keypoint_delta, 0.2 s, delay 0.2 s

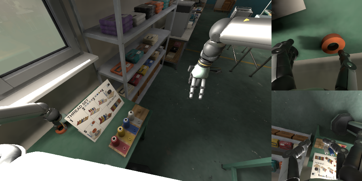R 336 428 425, 1 100 3, -16 3 -99, 34, tips 0 -27 145, 23 103 129, 0 25 147, -23 102 130. L -570 788 345, -18 96 19, -73 0 -68, 126, tips 0 73 145, 23 -71 147, 0 -71 147, -23 -71 147. Base. Camera 1650, 0 75 66, 100 0 0

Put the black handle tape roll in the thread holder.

R500500500501500505499500496t500500500i500500500m500500500r500501499 L520503565500498503490500500t500500500i500500500m500500500r500500500 B500500500
